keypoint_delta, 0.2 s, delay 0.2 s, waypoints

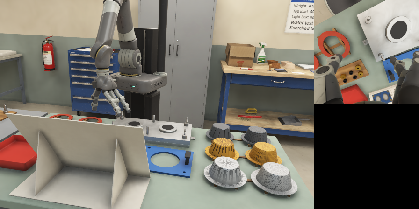R -236 433 1173, 5 100 -4, 80 -6 -59, 141, tips 0 -84 176, 30 124 157, 0 80 178, -30 124 157. Base. Camera 549, 1 32 95, 100 -4 0

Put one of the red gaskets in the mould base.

R407500539496499503502500496t500500499i500499501m500500500r500499501
